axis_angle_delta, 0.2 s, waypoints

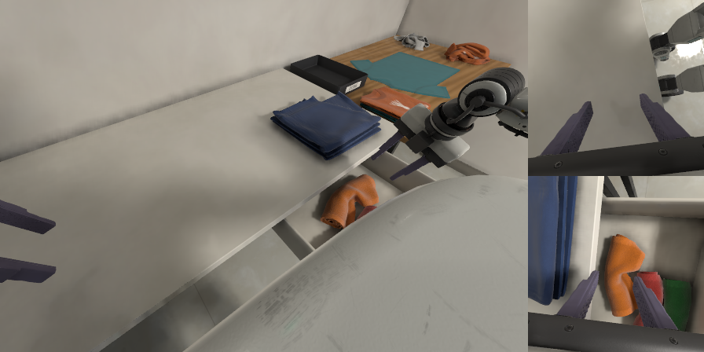R 268 -547 871, 31 -8 -95, -95 -1 -31, 60. L 445 160 960, -4 -29 -96, -100 1 4, 83. Base. Head -35 49. Camera 134 -45 1282, 54 -38 -75, -58 -81 0

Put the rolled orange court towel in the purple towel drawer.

right position: 0.7 0.4 0.0; rotation: -0.02 0.00 1.00 0.9
left position: 0.0 -0.1 0.0; rotation: 0.15 -0.52 0.84 0.1
base: 0.0 0.0 -0.9
head: 0.1 0.0
